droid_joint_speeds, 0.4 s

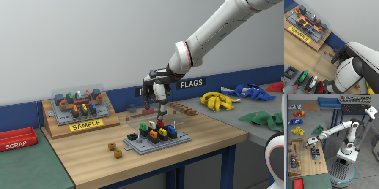R joints 56 -2 125 1 10 -9, 398 -461 85, 9 -17 -98, 59 -79 19, 44, tips 21 22 176, 21 113 178, 9 62 105, -14 57 94, -31 56 85. Torso joints 402. Base. Camera 310 536 415, 12 -96 -26, -99 -12 -2

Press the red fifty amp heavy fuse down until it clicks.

[-0.14, -0.10, -0.07, -0.80, 0.21, 0.78, 0.64, 0.000, -0.006, 0.001, 0.000, 0.000, 0.000, 0.000, 0.000, 0.000, 0.000, 0.000, 0.000, 0.000, 0.000, 0.000, 0.001, 0.000, 0.000, 0.000]
